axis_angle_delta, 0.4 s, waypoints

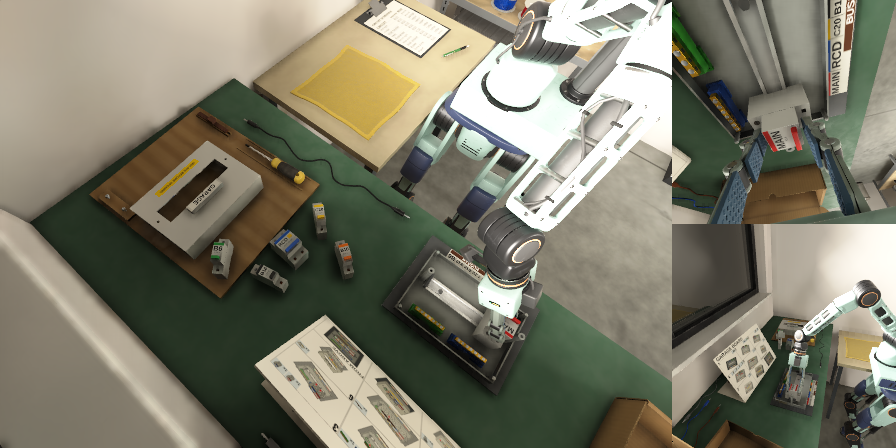R 511 283 89, 0 49 -87, -100 -1 0, 51. Base. Camera 830 46 755, -36 -23 -91, -63 77 6

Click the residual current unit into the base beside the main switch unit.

position: 0.1 -0.1 3.3; rotation: -0.22 -0.27 -0.93 0.6; gripper: 5.1
base: 0.0 0.0 0.0
